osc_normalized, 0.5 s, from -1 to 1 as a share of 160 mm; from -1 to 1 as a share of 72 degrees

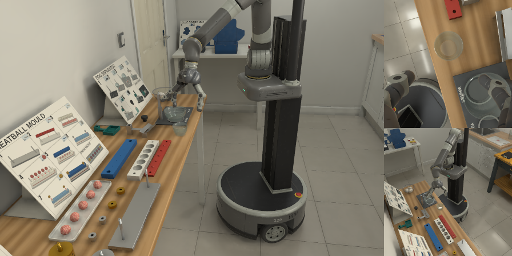R 502 240 985, 20 25 -95, 79 -61 1, 112, tips 0 -70 176, 30 121 161, 0 65 178, -30 124 157. Base. Camera 661 1611 1556, -12 -89 -45, -99 15 -5

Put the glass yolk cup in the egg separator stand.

[0.201, 0.250, -0.100, 0.009, -0.004, 0.093, -0.45, 0.000, -0.003, -0.004, 0.000, 0.012, -0.005, 0.000, 0.041, -0.003, 0.000, 0.014, -0.006, 0.000, 0.000, 0.000]
